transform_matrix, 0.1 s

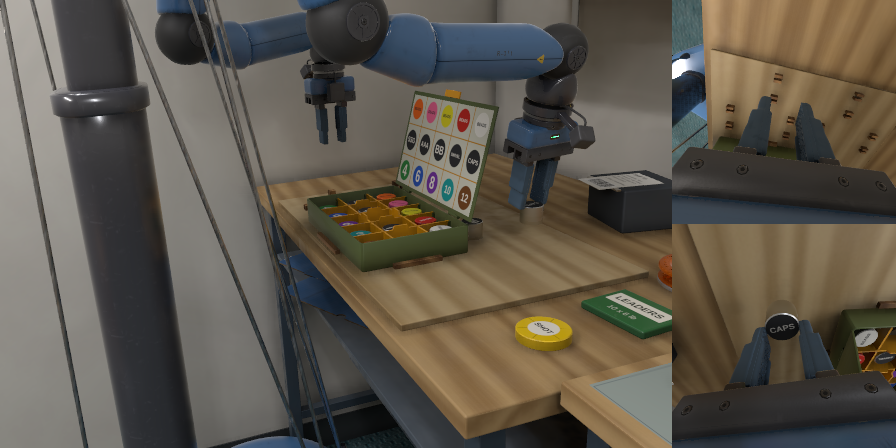R 478 -135 94, -4 21 -98, -98 -17 0, 34. L 309 325 135, 0 0 -100, 100 6 0, 29. Base. Camera -80 -958 376, 27 91 -31, 95 -31 -6
right matrix: 0.167 -0.985 -0.042 0.478 -0.961 -0.173 0.214 -0.135 -0.219 0.004 -0.976 0.094; gripper: 0.034
left matrix: -0.060 0.998 -0.001 0.309 0.998 0.060 -0.001 0.325 -0.001 -0.001 -1.000 0.135; gripper: 0.029
base: 0.000 0.000 0.000

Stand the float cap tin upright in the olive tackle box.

right matrix: 0.142 -0.988 -0.057 0.456 -0.962 -0.151 0.225 -0.155 -0.231 0.023 -0.973 0.110; gripper: 0.024
left matrix: -0.060 0.998 0.000 0.309 0.998 0.060 0.000 0.325 0.000 0.000 -1.000 0.136
